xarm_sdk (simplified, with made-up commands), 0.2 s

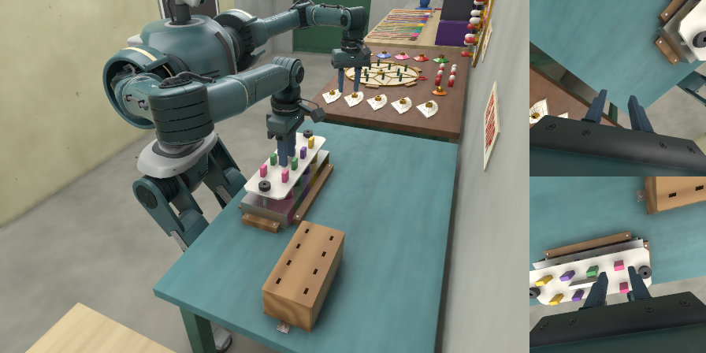R 348 -96 170, -1 1 -100, -1 -100 -1, 36. L 384 330 194, 0 1 -100, -88 -47 0, 38. Base. Camera 645 -785 627, -38 73 -57, 90 43 -5
right.set_servo_cartesian([347.9, -95.9, 170.1, -179.4, 0.5, -0.4])
right.set_gripper_position(282)
left.set_servo_cartesian([384.0, 330.3, 194.4, -179.8, 0.4, -61.9])
left.set_gripper_position(296)
base.move(0.0, 0.0, 0.0)

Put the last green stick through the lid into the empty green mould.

right.set_servo_cartesian([351.0, -144.3, 185.8, -179.6, 0.5, -0.3])
left.set_servo_cartesian([384.0, 330.5, 194.3, -179.8, 0.5, -61.8])
